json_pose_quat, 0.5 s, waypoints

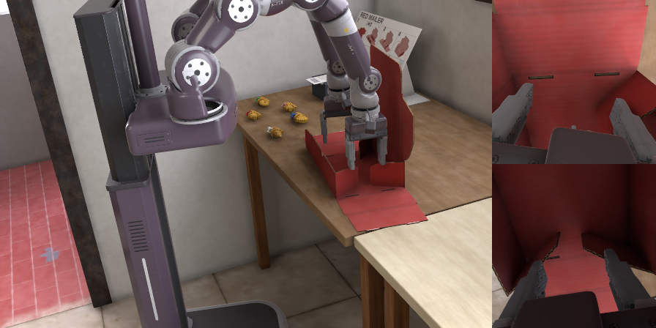R 463 -95 84, 0 1 -100, 100 6 0, 70. L 451 124 64, 2 -1 -100, 98 -18 2, 94. Base. Camera 122 -1425 754, 2 90 -43, 99 -8 -11
{"right": {"position": [0.463, -0.095, 0.084], "rotation": [0.003, -0.686, -0.727, -0.004], "gripper": 0.070}, "left": {"position": [0.451, 0.124, 0.064], "rotation": [0.008, 0.770, 0.638, 0.004], "gripper": 0.094}, "base": [0.000, 0.000, 0.000]}

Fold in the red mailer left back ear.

{"right": {"position": [0.462, -0.097, 0.076], "rotation": [0.005, -0.688, -0.726, 0.002], "gripper": 0.073}, "left": {"position": [0.481, 0.087, 0.062], "rotation": [0.001, 0.695, 0.719, 0.003]}}
